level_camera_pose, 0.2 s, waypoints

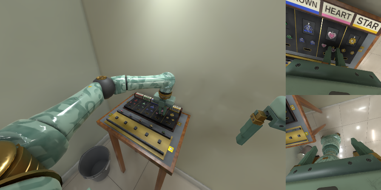R 294 221 104, 0 100 0, 84 0 -54, 110. L 117 408 423, 0 100 0, 87 0 -49, 14. Base. Head 32 34. Camera 435, 0 55 83, 100 0 0
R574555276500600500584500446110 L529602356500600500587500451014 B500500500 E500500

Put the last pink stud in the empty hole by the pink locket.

L529604356500600500587500451004
